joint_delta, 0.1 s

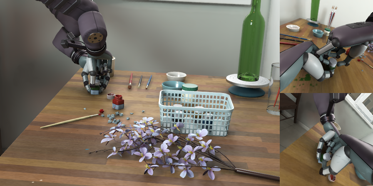R joints 36 53 43 89 -19 39 -70, 645 -190 29, 2 8 -100, 30 95 8, 14, tips 16 20 122, 16 63 122, 7 35 71, -9 33 62, -22 33 56. L joints 10 74 40 82 38 -9 -42, 657 -187 15, -7 -78 -63, -100 9 0, 14, tips 16 -15 139, 16 -49 142, 7 -38 66, -9 -36 58, -23 -36 52. Torso joints 476. Camera 451 -1665 473, 22 93 -30, 97 -22 4

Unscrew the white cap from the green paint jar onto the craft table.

R372392308637563211747501t500500500i499502500m500500499r500500500l500500500 L496499497499502499501486t502468492i505530483m500501501r500500500l500500500
